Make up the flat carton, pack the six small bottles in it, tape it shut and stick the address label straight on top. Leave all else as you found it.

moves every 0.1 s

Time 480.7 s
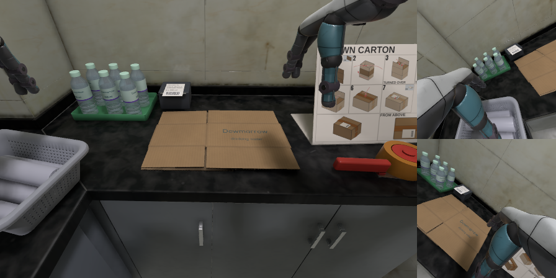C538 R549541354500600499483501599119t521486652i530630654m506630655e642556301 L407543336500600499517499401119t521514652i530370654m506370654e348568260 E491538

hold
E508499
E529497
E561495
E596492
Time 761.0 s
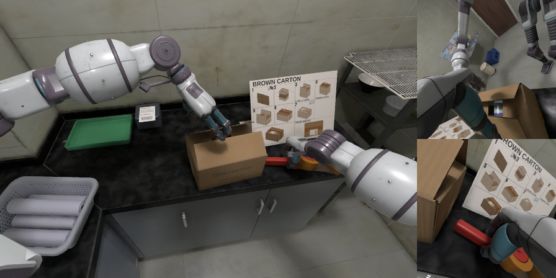C546 R582669383500600500502500600016t521541653i529577654m506578654e639594258 L497614380522595521428502570119t521514652i530370653m505370654e374565335 E520546

Le498479503
Le498479503
Le499479503
Le500480503
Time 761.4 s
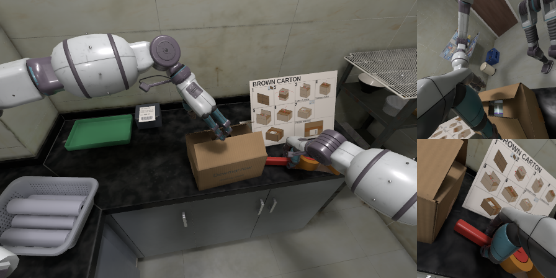C546 R582669383500600500502500600016t521541653i529577654m506578654e639594258 L497614380522595521428502570119t521514652i530370653m505370654e373557336 E520546

Le500480503
Le501480503
Le500481502
L500499500e502480502
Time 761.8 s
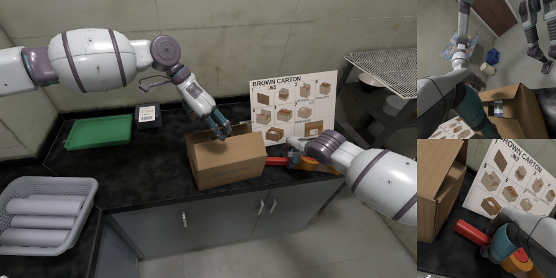C546 R582668383500600500502500600016t521541653i529577654m506578654e639594258 L497614380523595521428502570119t521514652i530370653m505370654e373549337 E520546

Le502482502
hold
hold
hold
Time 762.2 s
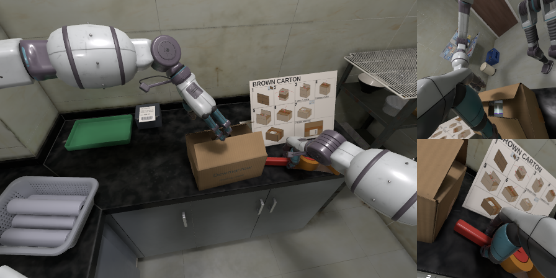C546 R582669383500600500502500600016t521541653i529577654m506578654e639594258 L497614381523595521428502570119t521514652i530370653m505370654e373545337 E520546

hold
hold
R500494500500500503500
R501487500500500506500
R502477500500500512500t503532487
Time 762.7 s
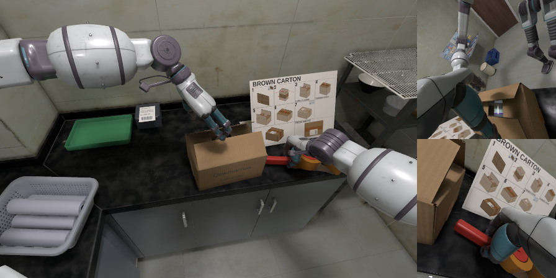C546 R582668383497600500502500600016t521541653i529577654m506578654e640593257 L497614380523595521428502570119t521514652i530370653m505370654e373545337 E520546

R503470499501500516500
R504465499501500519500
R504465499501500520500
R504468500501502520500e511491486
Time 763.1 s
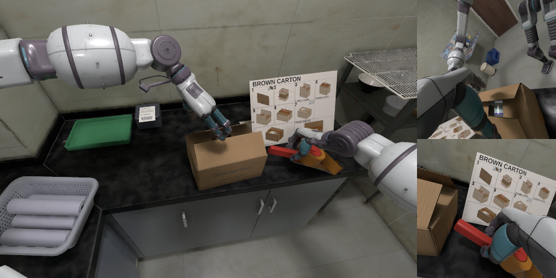C546 R582654383473596500502500600016t521542653i529577654m506578654e644589252 L497614381523595521428502570119t521514652i530370653m505370654e373545337 E520546

R503471500502505518500e510494486
R503475499502509516500
R502477498502512515500
R502480497502514514500
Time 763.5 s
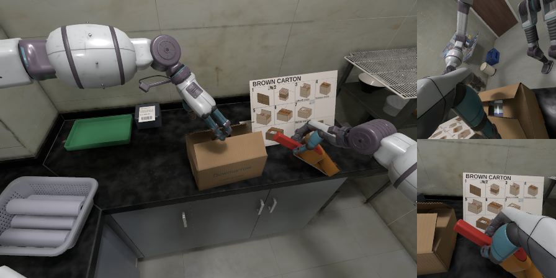C546 R582645383454589505510500599016t521542653i529577654m506578655e647588246 L497614380523595521428502570119t521514652i530370653m505370654e373545337 E520546

R501480498503515513500
R501482498504516512500
R501482498504516511500
R500483497505516511500
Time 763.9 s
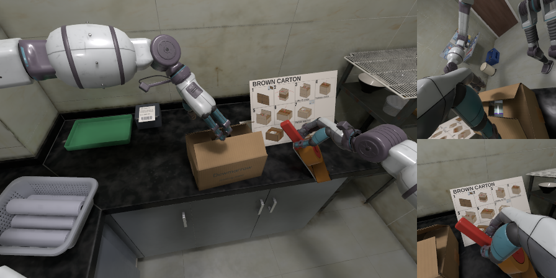C546 R582636383440577522534500594016t521542653i529577654m506578655e648592238 L497614380523595521428502570119t521514652i530370653m505370654e373545337 E520546

R500482497505516510500
R500483497506516510500
R500481497506516510500e492521483
R500483497507516509500e489525484
